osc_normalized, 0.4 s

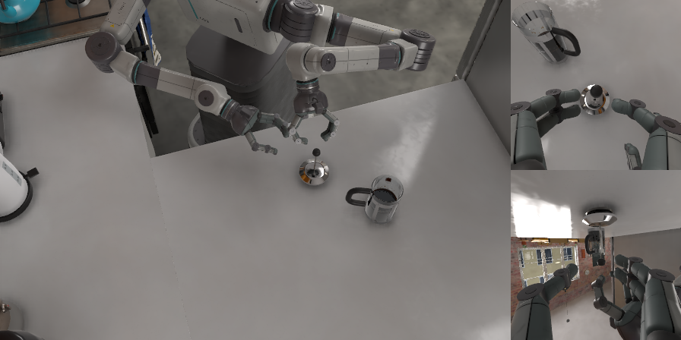R 427 375 118, 0 97 -24, -100 0 0, 52, tips 0 -35 146, 12 34 147, -12 35 147. L 399 475 154, 43 42 -80, 71 -71 1, 40, tips 0 29 130, 12 -28 131, -12 -27 131. Camera 1205 804 1490, -42 -28 -87, -51 86 -3

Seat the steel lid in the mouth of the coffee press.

[0.000, 0.000, 0.000, 0.000, 0.000, 0.000, 0.16, 0.000, 0.000, 0.000, 0.000, 0.000, 0.000, 0.000, 0.000, 0.000, 0.043, 0.045, -0.085, 0.000, 0.000, 0.000, 0.47, 0.000, -0.024, 0.001, 0.000, 0.022, -0.002, 0.000, 0.013, -0.001]
